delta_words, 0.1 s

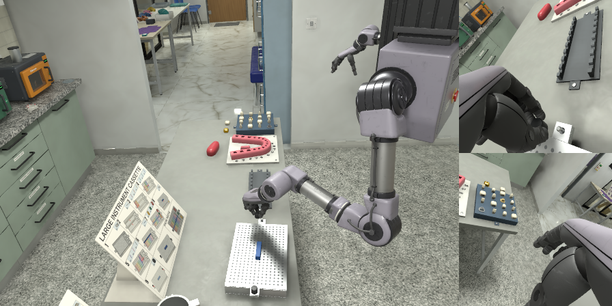R 547 614 1824, 0 100 0, -78 0 62, 96, tips 15 -12 123, 26 105 124, 5 106 125, -16 106 122, -40 102 103. L 40 862 1039, -5 100 5, 59 6 -80, 10, tips 15 -33 124, 21 -57 126, 5 -60 125, -12 -42 56, -28 -39 51. Base. Camera 946, -4 50 87, 100 8 0

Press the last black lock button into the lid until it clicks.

R right 0t500500500i500500500 L right 0 tipaway 0 close 10t504469486i499516494m500516492r500500500l500500501 B500500500
